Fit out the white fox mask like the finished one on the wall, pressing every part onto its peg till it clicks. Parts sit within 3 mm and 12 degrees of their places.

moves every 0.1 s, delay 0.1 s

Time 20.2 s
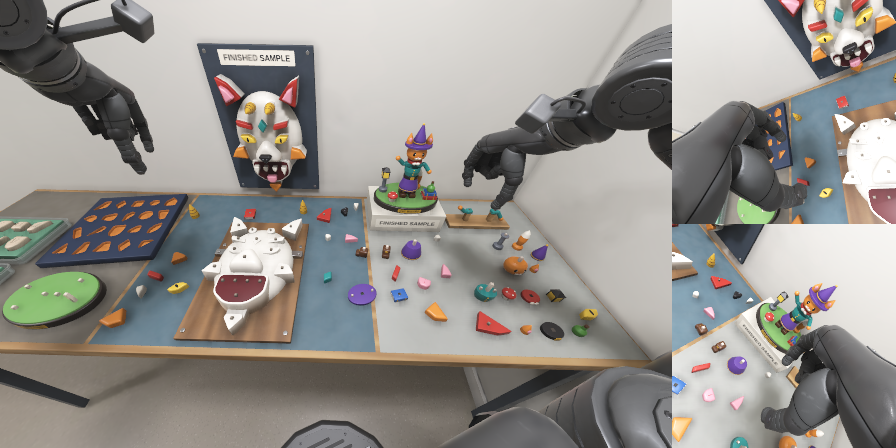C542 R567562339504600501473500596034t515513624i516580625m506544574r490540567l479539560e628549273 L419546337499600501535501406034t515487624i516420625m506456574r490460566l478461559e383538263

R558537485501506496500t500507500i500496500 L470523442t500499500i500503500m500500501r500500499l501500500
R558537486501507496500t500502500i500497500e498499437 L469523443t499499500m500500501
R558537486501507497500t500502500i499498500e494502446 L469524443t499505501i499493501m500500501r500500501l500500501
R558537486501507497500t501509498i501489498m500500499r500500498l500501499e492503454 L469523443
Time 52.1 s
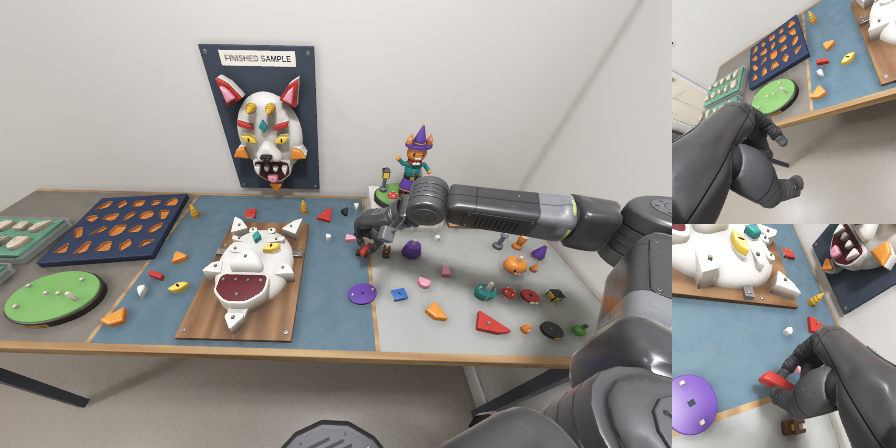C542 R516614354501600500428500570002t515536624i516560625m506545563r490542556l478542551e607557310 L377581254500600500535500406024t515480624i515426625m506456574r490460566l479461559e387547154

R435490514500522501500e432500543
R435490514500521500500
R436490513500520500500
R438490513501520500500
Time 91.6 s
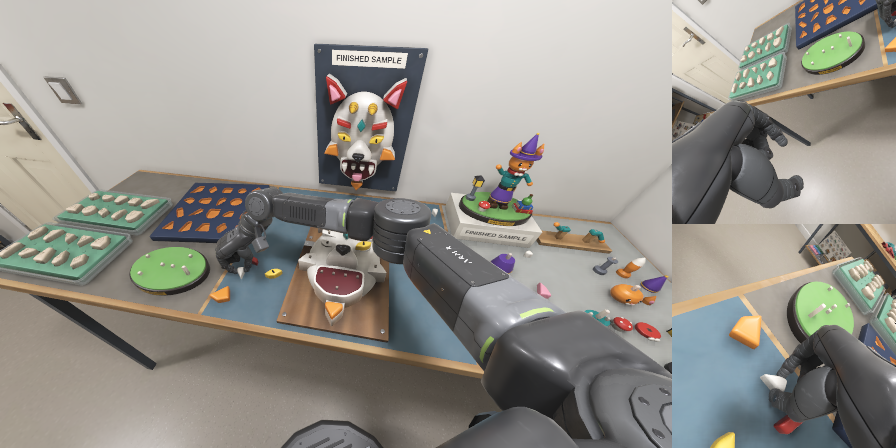C542 R435632349500600500403500477005t515533624i516560625m507544566r491540558l479540553e528573328 L377580254500600500535500406024t515480624i515426625m506456574r490460566l479461559e388547154

hold
Rm500501498r500502499l500501499
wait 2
R501486500
R503472499500501500500
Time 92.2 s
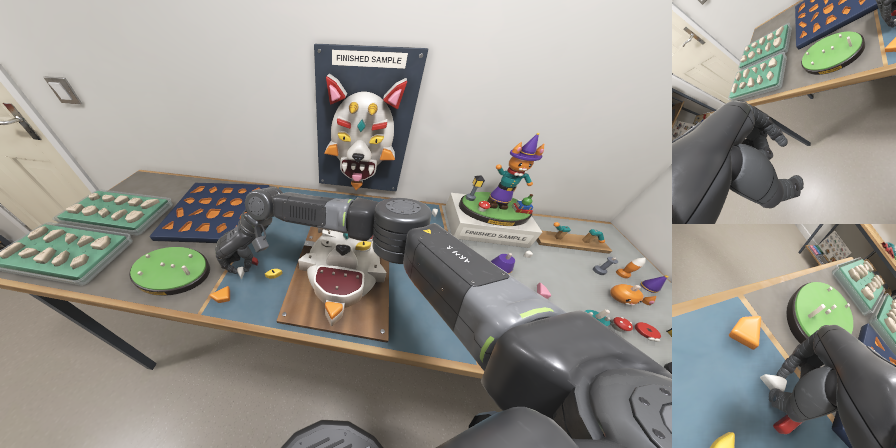C542 R435632348500600500403500477005t515533624i516560625m507545562r490543556l478542551e528573328 L377580254500600500535500406024t515480624i515426625m506456574r490460566l479461559e388547154

R511461498500503500500e518476509
R523462496500505500500
R542469493500508500500
R558478490500510500500
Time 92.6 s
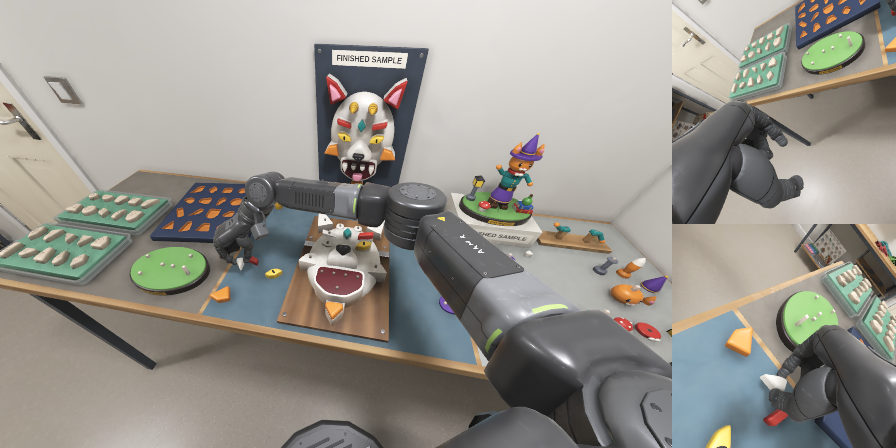C542 R439620348500600500402500480005t515533624i516560625m507545562r490543556l478542551e536566331 L377581254500600500535500406024t515480624i515426625m506456574r490460566l479461559e388547154

R568485488499511500500e575485501
R570488487499511500500e574485494
R570489487499512500500e572486487
R570489487500512500500
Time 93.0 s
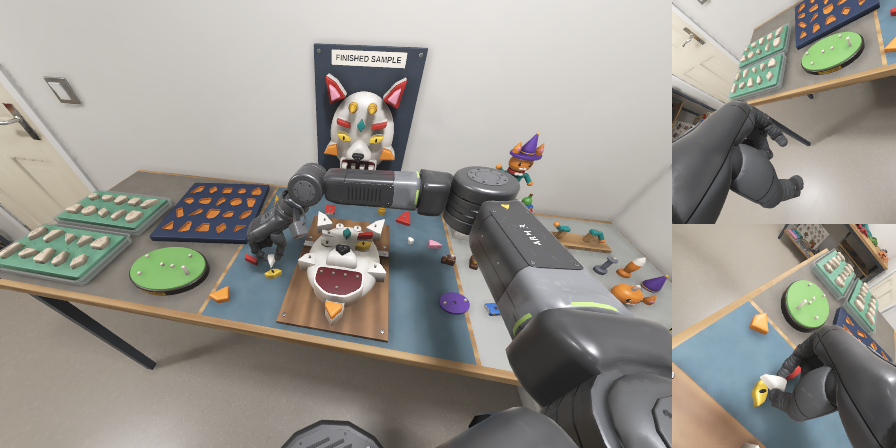C542 R463612343500600500400500495005t515533624i516560625m507545562r490543556l478542551e563559332 L377580254500600500535500406024t515480624i515426625m506456574r490460566l479461559e387547154

R571488487500512500500
R569489488499511499500
R564490489499510499500
R557491491499508499500
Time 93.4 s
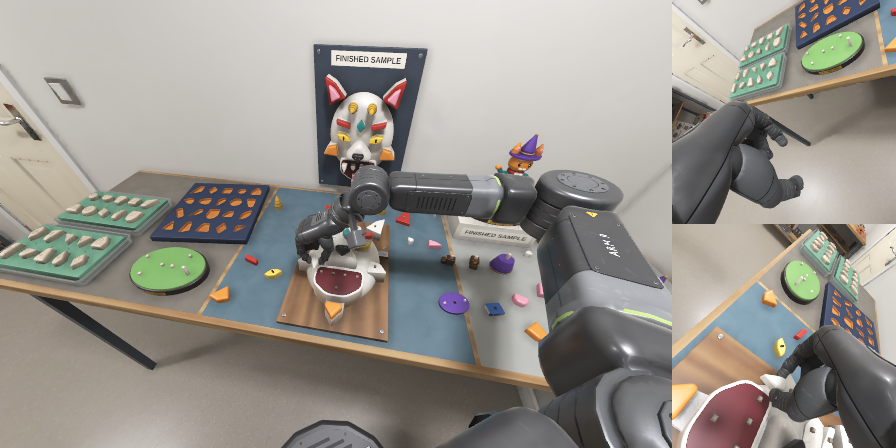C542 R490608338499600501401499511005t515533624i516560625m507545562r490543556l478542551e591556322 L377581254500600500535500406024t515480624i515426625m506456574r490460566l479461559e387547154

R547492493499505500500
R539494495
R523497497500501499500
hold
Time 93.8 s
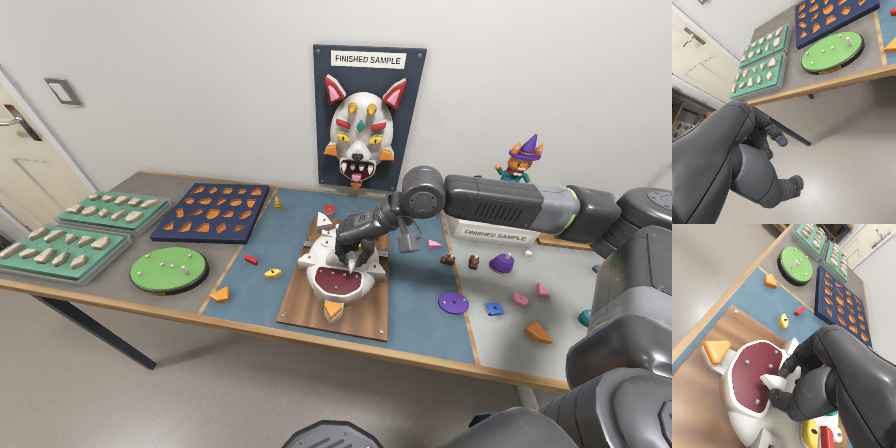C542 R510605335499600500402499519005t515533624i516560625m507545562r490543556l478542551e608555309 L377580254500600500535500406024t515480624i515426625m506456574r490460566l479461559e387547154

hold
hold
hold
hold
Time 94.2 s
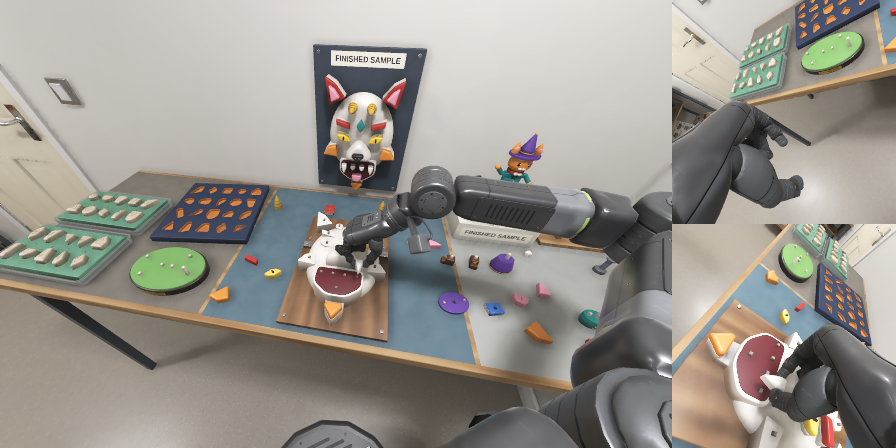C542 R512605334500600501402500520005t515533624i516560625m507545562r490543556l478542551e610555307 L377581254500600500535500406024t515480624i515426625m506456574r490460566l479461559e387547154

R500500501
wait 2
R500510502499500501500
R501520502499500502500
R501523501
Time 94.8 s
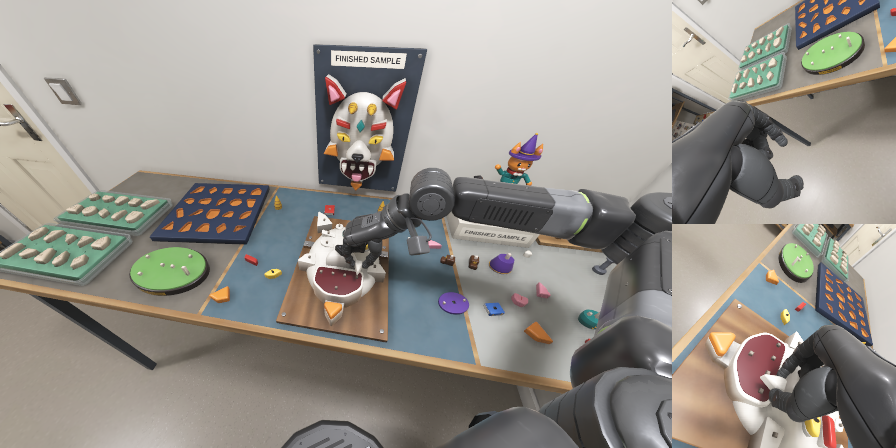C542 R512607335499600500402499520005t515533624i516560625m507545562r490543556l478542551e610555307 L377581254500600500535500406024t515480624i515426625m506456574r490460566l479461559e387547154

R501517501
R500512501
R500508501
R500505501e499498501
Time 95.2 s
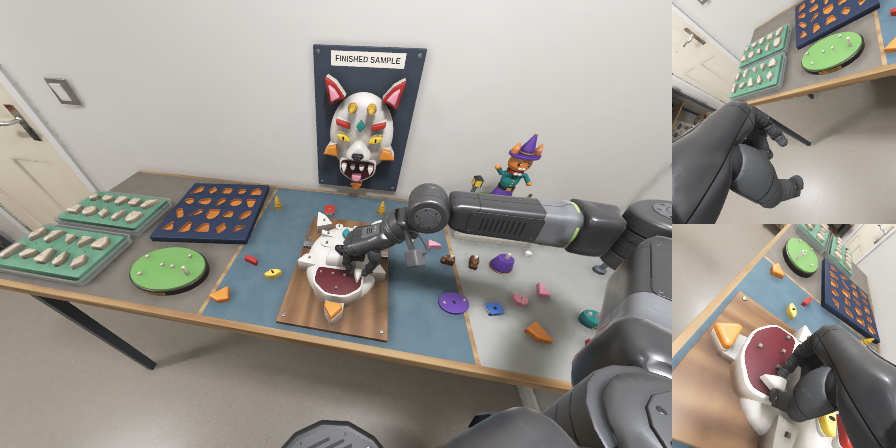C542 R512614335498600500402499520005t515533624i516560625m507545562r490543556l478542551e610558307 L377580254500600500535500406024t515480624i515426625m506456574r490460566l479461559e387547154

R500504501
R500505501t502510497i501492498
R500505501
R500504501
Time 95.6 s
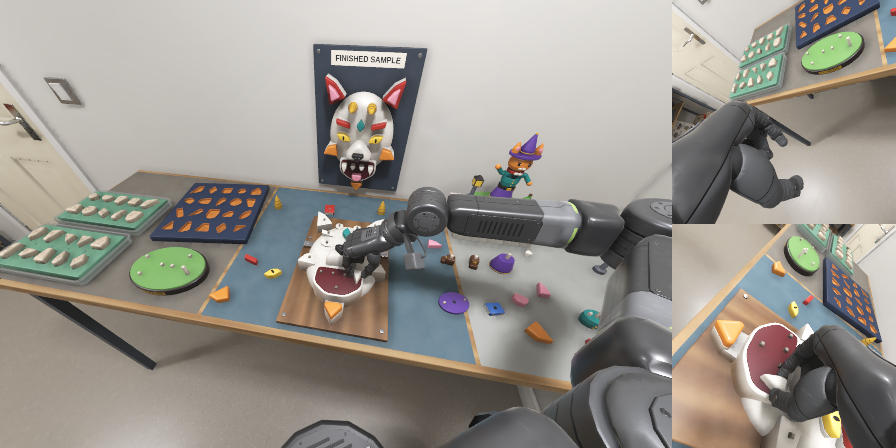C542 R512616334498600500402498520005t515533624i515561626m507545562r490543556l478542551e610557307 L377580254500600500535500406024t515480624i515426625m506456574r490460566l479461559e387547154

hold
hold
R500499501t501506498i501493498
Rt500502499i500497499
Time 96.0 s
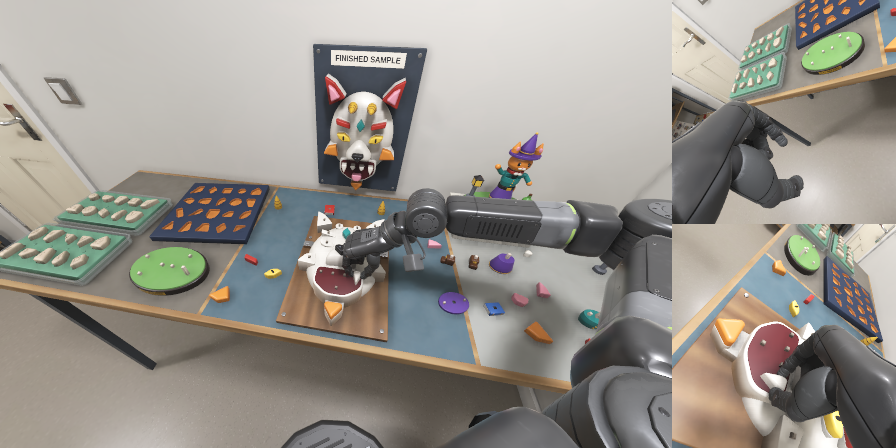C542 R512616335498600500402498520005t516534624i515561626m507545562r490543556l478542551e609557307 L377580254500600500535500406024t515480624i515426625m506456574r490460566l479461559e387547154

R500499501t500499500i500501500
Rt500499500
Rt500498500i500502500
Rt500498500i499502500
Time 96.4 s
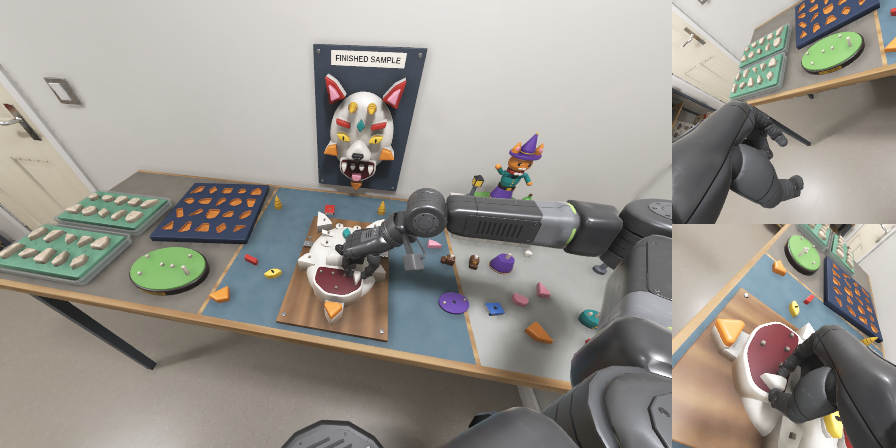C542 R512616335498600500402499520007t515532624i515563626m507545562r490543556l478542551e609557307 L377580254500600500535500406024t515480624i515426625m506456574r490460566l479461559e387547154

Rt500497500i499504500
Ri500503500m500499503r500499502l500499502
Rt500498500m500499504r500499504l500499503
R500499501m500499508r500497505l501498506
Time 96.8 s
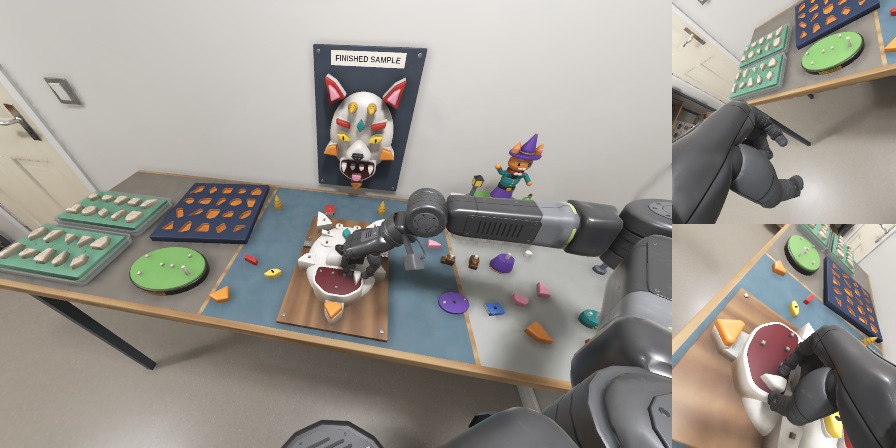C542 R512616335498600500402499520011t515529624i515566626m507545564r490542557l478541552e609557307 L377580254500600500535500406024t515480624i515426625m506456574r490460566l479461559e387547154

R500495501t500499500m500500505r500499506l500499504
R500492501t500502500i500496499m499500508r500499507l501499506
R499489501t500504501i500493500r500500505
R498489502500500499500i500494500
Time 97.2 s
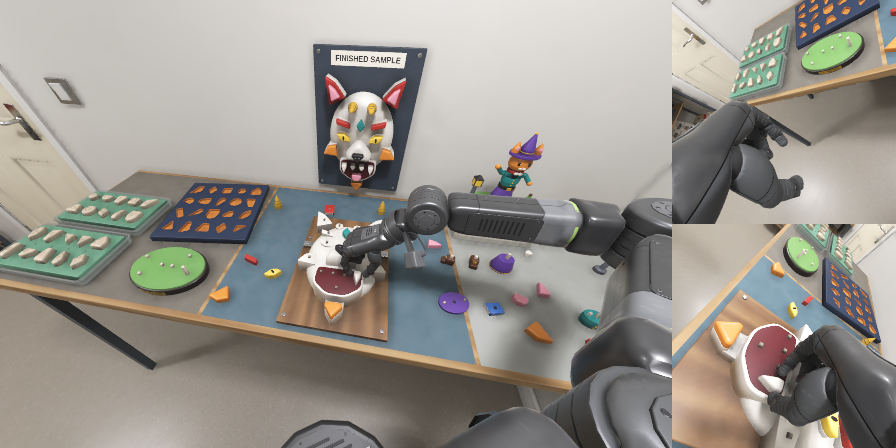C542 R512614335498600500402498520010t515529624i515565625m506544572r490540565l478539558e610557307 L377580254500600500535500406024t515480624i515426625m506456574r490460566l479461559e387547154

R497492502t500504500i501495500m500500501
R496497502500500499500t500506500i501494500
Rt500506500i501494500
Ri500494500
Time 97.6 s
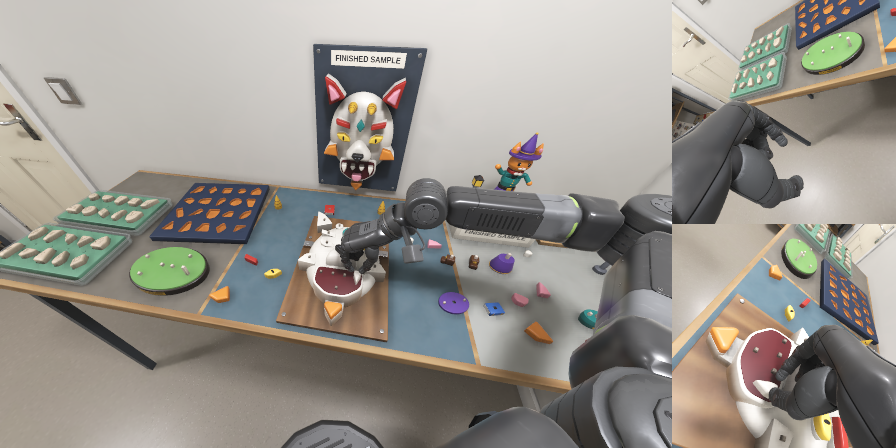C542 R511611335500600500402500520001t515535625i516558626m506544574r490540566l479539560e609556308 L377580254500600500535500406024t515480624i515426625m506456574r490460566l479461559e387547154

R500501501t500506499i501494499
R500502501
R500504501t501510497i502490497m500500499r500500499l500500499
R500504501t502520492i504480491m500500497r500500497l500500497
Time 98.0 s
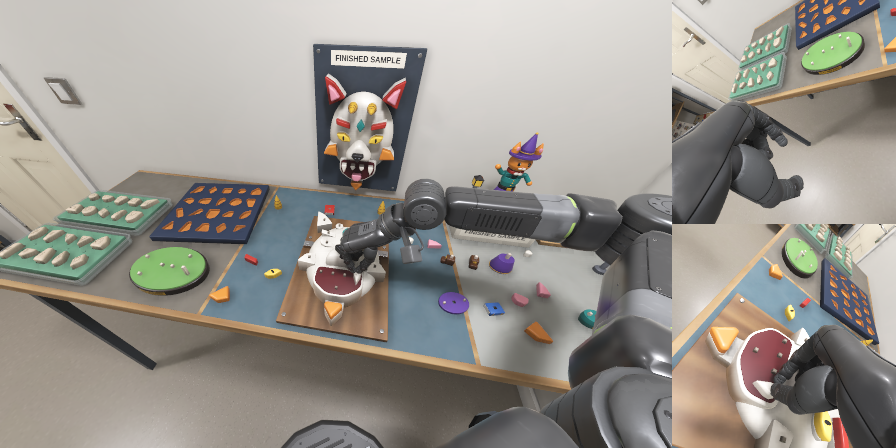C542 R511612335500600500402500520000t515540624i517552626m506544574r490540566l479539560e608556308 L377580254500600500535500406024t515480624i515426625m506456574r490460566l479461559e387547154

R500507501t501513495i502486494l501500497
R500510501t500505499i501496499m500500497r500500497
R500514501t500503498i500498499m500500497r500500497l501500498
R500517501t500506497i501495498m500500497r500500497l500500498
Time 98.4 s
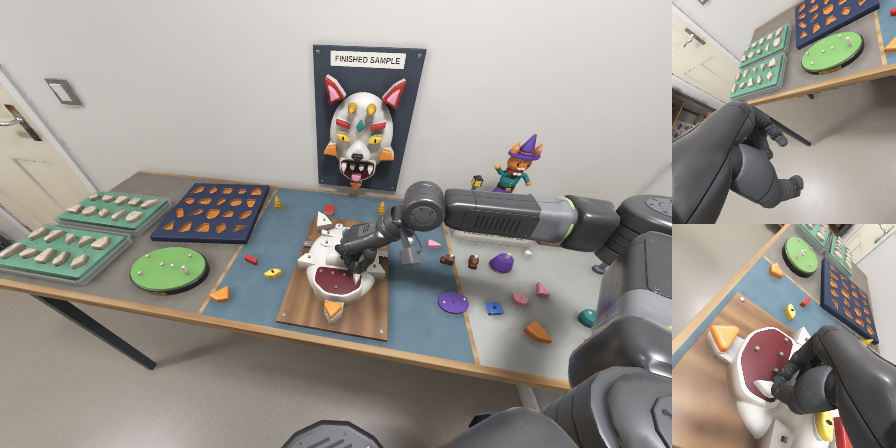C542 R511613336499600501402499520000t515540624i517551625m506544571r490540563l479539557e608557309 L377580254500600500535500406024t515480624i515426625m506456574r490460566l479461559e387547155

R500517501t501507497r500501498l500501498
Rm501500500r500501500l500501500
Rt501508498m500500501l500500501
Rt501508498i501498499r500500501
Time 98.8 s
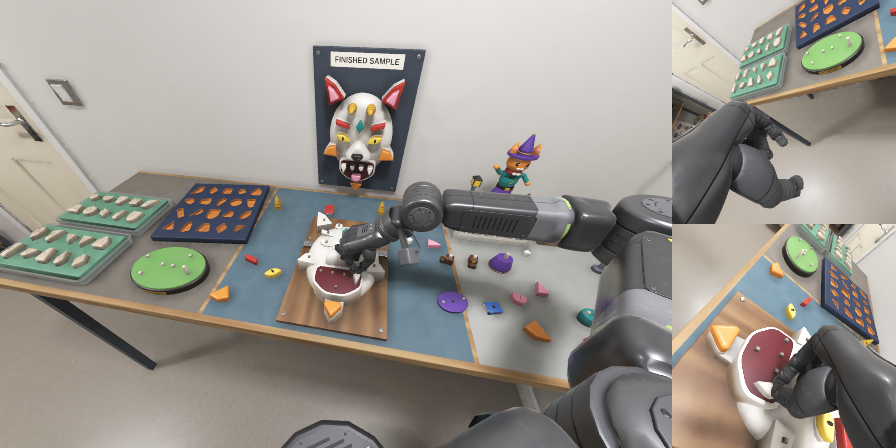C542 R510613336500600501402500520000t515538624i517548625m507544569r490541561l479540555e608557310 L377581255500600500535500406024t515480624i515426625m506456574r490460566l479461559e386547156

Rt501507498m500500501
R506510501t500505499i500501500m500500501r500500501l500500501
R513497501t500494500i499512502m500500503r500500502l500500502
R525490500499501500500t500482501i498527503m500500504
R539490498500503501500t500479500i498528501r500500502l500500502
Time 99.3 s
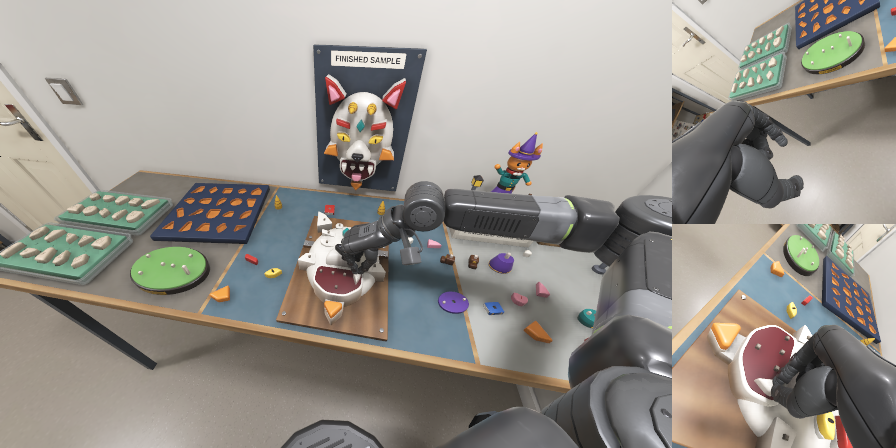C542 R512613336500600500402500520000t515538624i518550625m506544571r490541563l479540557e609557308 L377581254500600500535500406024t515480624i515426625m506456574r490460566l479461559e387547155

R550496496500504501500i498523500m500500502r500500502
R558499496500506500500t500493500i499508497
R563500498500507500500t500499500i499501498r500500502l500499501
R565500498500507500500i500498499
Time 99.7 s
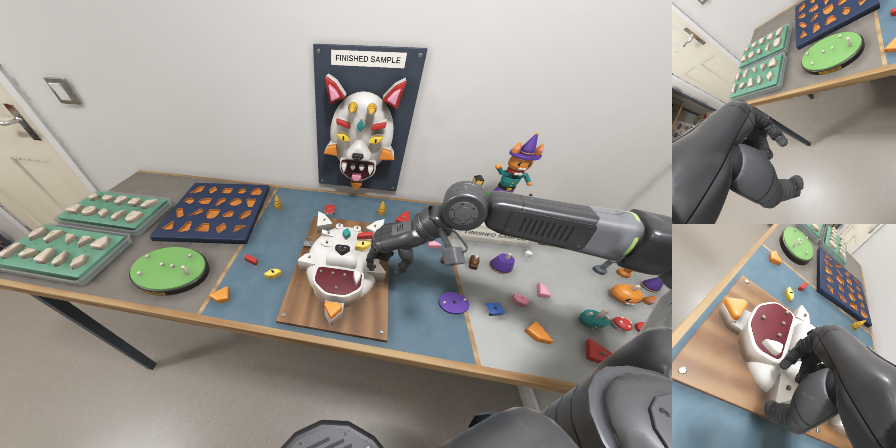C542 R531611334500600500403500525028t515518624i515577627m506544574r490540565l478540559e621555292 L377580254500600500535500406024t515480624i515426625m506456574r490460566l479461559e387547154

R567501498500507500500e521496442
R567500498500507500500t500501500i500499500
R567500498499508500500
R567501498499507499500t500501500
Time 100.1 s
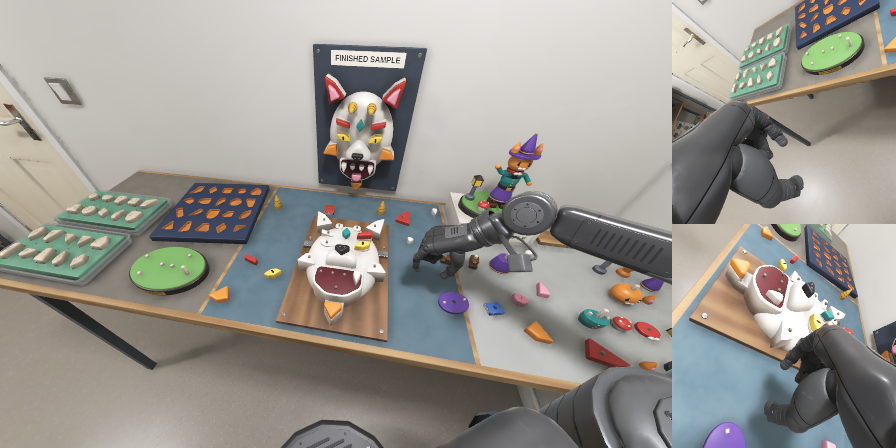C542 R557611333499600501406499535026t515518624i515575626m506544574r490540566l478539560e629553268 L377580254500600500535500406024t515480624i515426625m506456574r490460566l479461559e387547154

R567501498499507499500
R567501498500507499500e501503466
R566500498500508499500e500505471
R565501497500507500500
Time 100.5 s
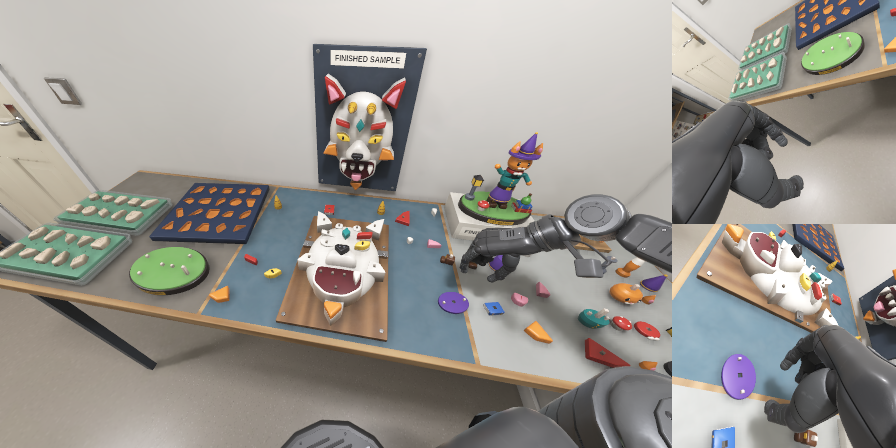C542 R584611332499600500410499544025t515519624i515575626m506544574r490540566l478539560e631552252 L377580254500600500535500406024t515480624i515426625m506456574r490460566l479461559e386547155

R560504498499507500500
R554512498499506499500
R539519499500504499500
R526525500500502499500
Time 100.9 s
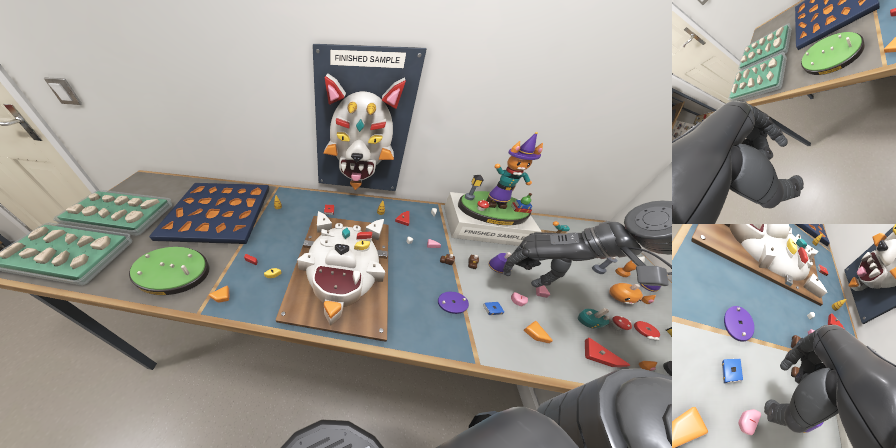C542 R608613331499600500415499553025t515519624i515575626m506544574r490540566l478539560e631553246 L377580254500600500535500406024t515480624i515426625m506456574r490460566l479461559e386547155

R513523500
R504512501
hold
R499499501
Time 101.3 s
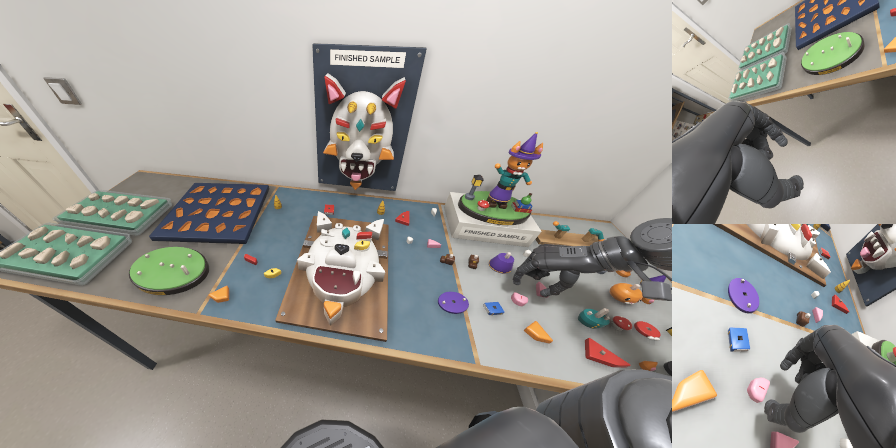C542 R616621330500600500416500554025t515519624i515575626m506544574r490540566l478539560e631555247 L377580254500600500535500406024t515480624i515426625m506456574r490460566l479461559e386547155

hold
R499501500
R499509500500501500500
R499518500
R499522500
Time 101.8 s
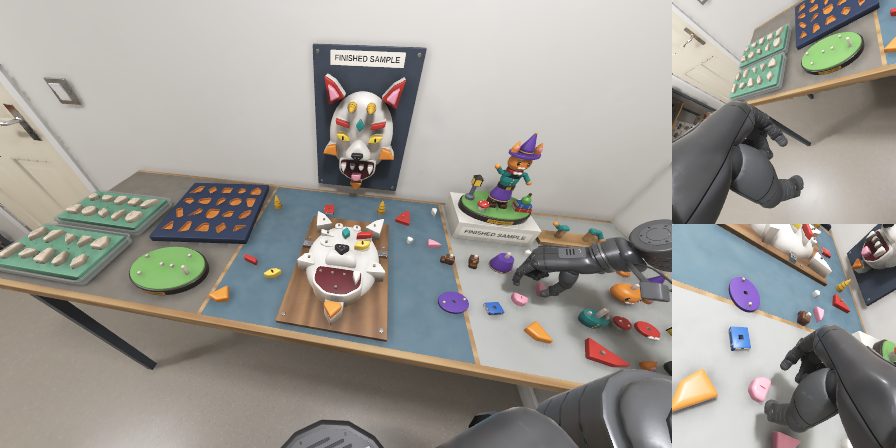C542 R616622330500600500416500554025t515519624i515575626m506544574r490540566l478539560e631555247 L377580254500600500535500406024t515480624i515426625m506456574r490460566l479461559e386547155

R499520501
R499516501
R500511501
R500505500
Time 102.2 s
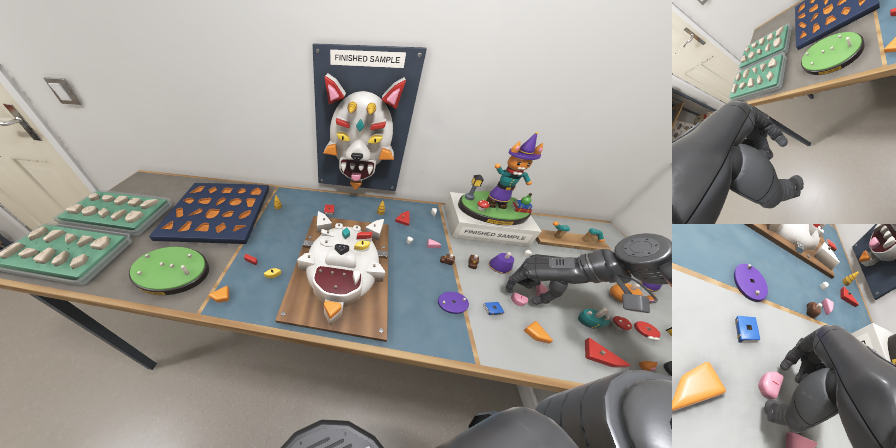C542 R616631330500600500416500555025t515519624i515575626m506544574r490540566l478539560e631556249 L377580254500600500535500406024t515480624i515426625m506456574r490460566l479461559e386547155

R499502500
hold
R499499501t500502500i500496499
Rt500507500i500494499
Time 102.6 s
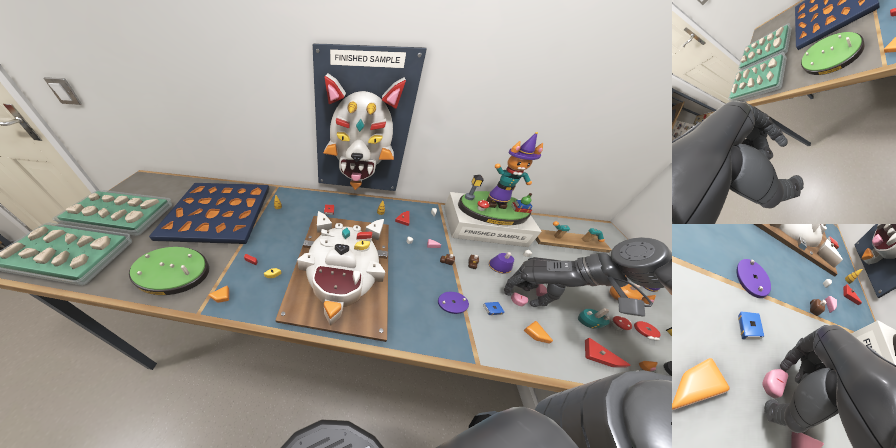C542 R616632330500600500416500555025t515519624i515575626m506544574r490540566l478539560e631556249 L377580254500600500535500406024t515480624i515426625m506456574r490460566l479461559e386547155

Rt500510500i500494500
Rt500504500
Rt500499500i500496500
Rt500501499r500500499
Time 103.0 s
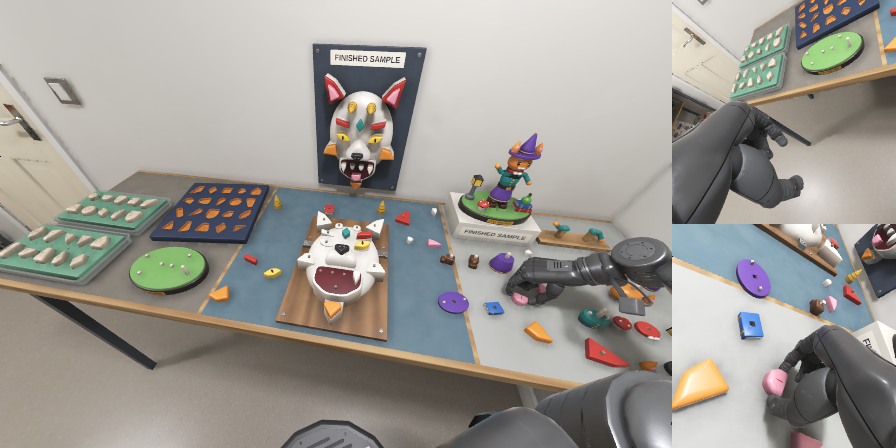C542 R616632330500600500416500555016t515526624i515570626m506544574r490540566l478539560e631556249 L377580254500600500535500406024t515480624i515426625m506456574r490460566l479461559e386547155

Rt501507498i501493498m500500497r500500497l501501498
Rt501511498i501493498
Ri501493498m500500497r500500497l501501497
Rt501510498i501492498m500500497r500500497
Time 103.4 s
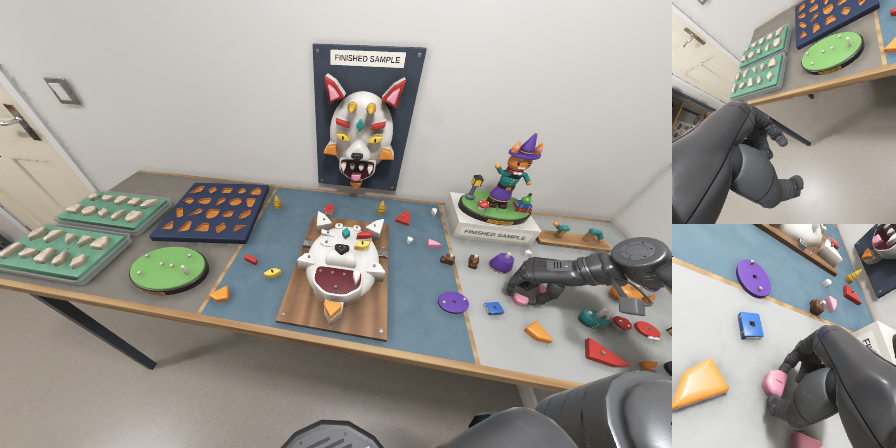C542 R616632330500600500416500555015t515526624i515568625m506544572r490540564l479540558e631556249 L377580254500600500535500406024t515480624i515426625m506456574r490460566l479461559e386547155

Ri501491498m500500497l500500498
Rm500500497r500500497l500500498
hold
Rm500500497r499500497l500501498
hold
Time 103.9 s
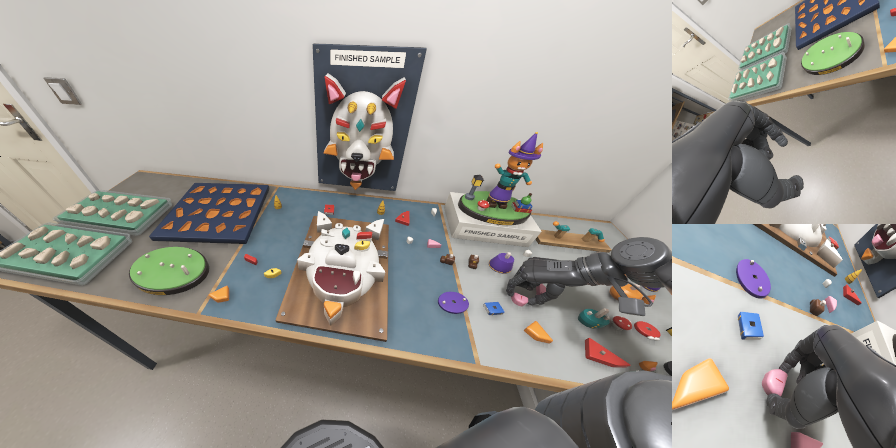C542 R616632330500600500416500555015t515526624i515568625m506544568r491540560l479540555e631556249 L377580254500600500535500406024t515480624i515426625m506456574r490460566l479461559e386547155

Rm500500497r500501497l500501498
R499499500
Rm500501498r500501498l500501498
hold
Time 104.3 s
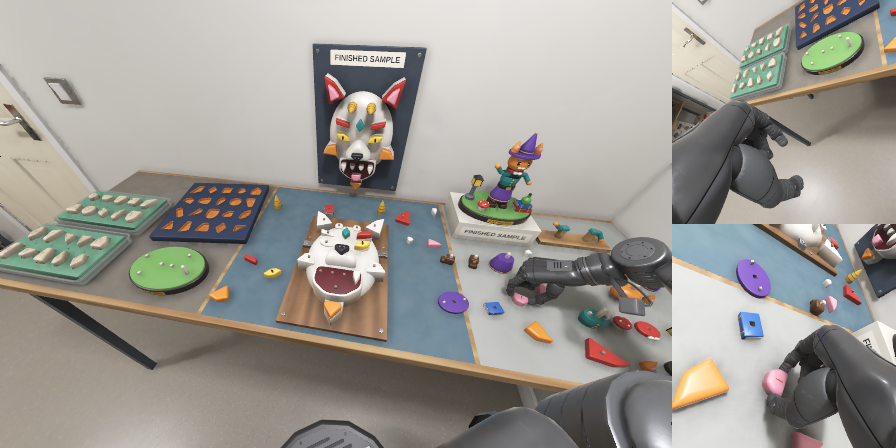C542 R616632330500600500416500555015t515526624i515568625m506544565r490541557l478541553e631556249 L377580254500600500535500406024t515480624i515426625m506456574r490460566l479461559e386547155

R499499501
Rm500500499r500502499
hold
R499493501
R499480501
R494469500
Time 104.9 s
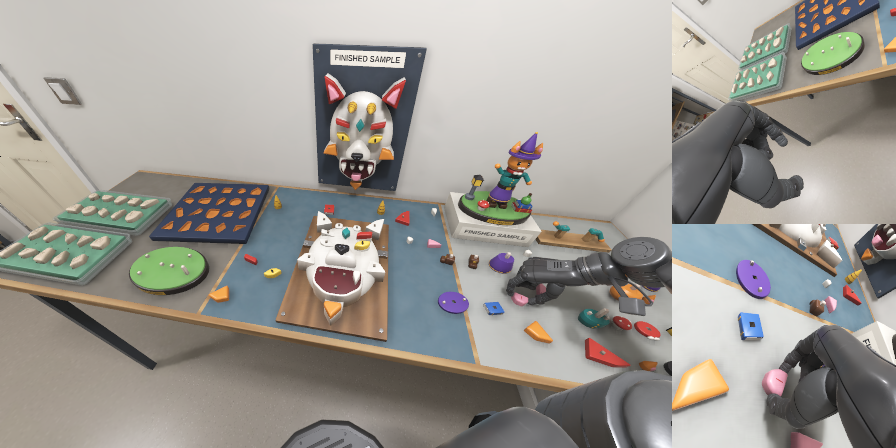C542 R616631330500600500416500555015t515526624i515568625m506545563r490543556l478542551e631556249 L377580254500600500535500406024t515480624i515426625m506456574r490460566l479461559e386547155

R486463500500498500500
R471467500500496500500e500495493
R453475501500495500500e500497498 Le501500499
R438484501500494500500e500498505
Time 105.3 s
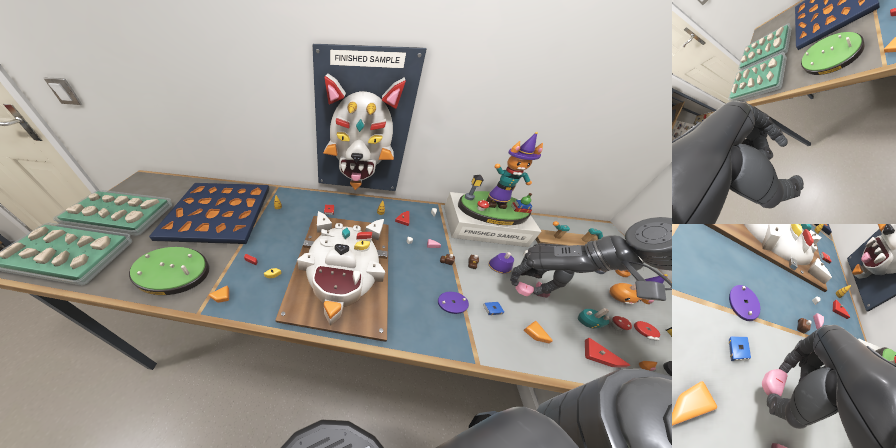C542 R610619330500600500415500553015t515526624i515568625m506545563r490543556l478542551e631554246 L377580254500600500535500406024t515480624i515426625m506456574r490460566l479461559e386547155

R432491500499493500500
R430491500500493500500
R431492500500493500500
R431492500500493501500
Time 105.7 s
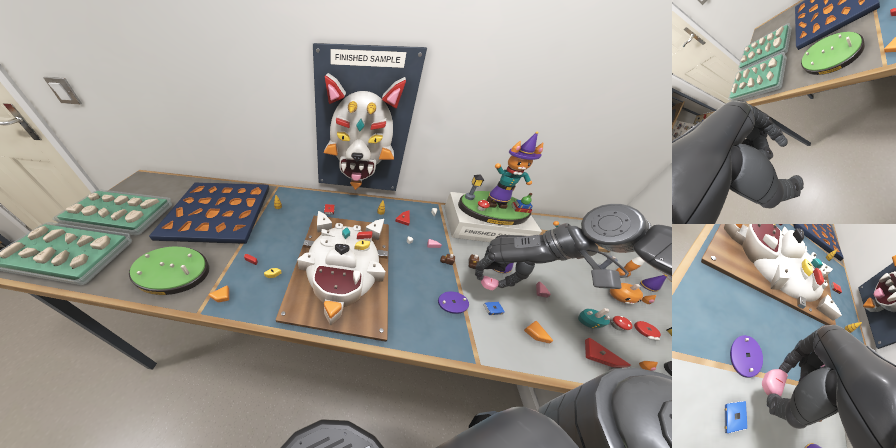C542 R585614330501600500411500545015t515526624i515568625m506545563r490543556l478542551e631552250 L377580254500600500535500406024t515480624i515426625m506456574r490460566l479461559e386548155

R431492500500493501500
R431493500500493501500
R431493500500493500500
R431492500500493500500
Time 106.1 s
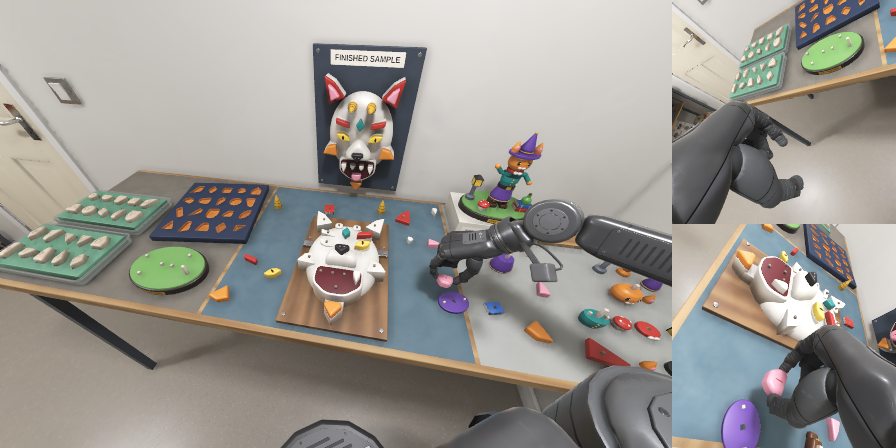C542 R558611329500600500407500536015t515526624i515568625m506545563r490543556l478542551e630551265 L377580254500600500535500406024t515480624i515426625m506456574r490460566l479461559e386548155

R431492500500493500500
R433492500500493501500
R433493500500493501500e467503562
R437493500500494501500e463501557
